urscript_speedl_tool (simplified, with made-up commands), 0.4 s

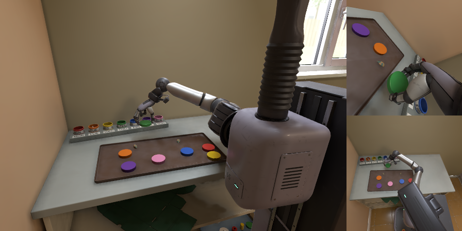R -138 358 876, 1 100 -1, -97 1 -24, 52, tips 13 5 105, 20 71 106, 5 70 105, -8 35 48. Base. Camera 461, 0 35 94, 100 0 0

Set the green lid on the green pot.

speedl(in_tool([-0.166, 0.147, -0.002, 0.01, 0.00, 0.71]), a=5)
rq_move(137)
set_thumb([0.000, 0.000, 0.000])
set_index([0.000, 0.000, 0.000])
set_middle([0.000, 0.000, 0.000])
set_ring([0.000, 0.002, -0.002])
set_base([0.000, 0.000, 0.000])
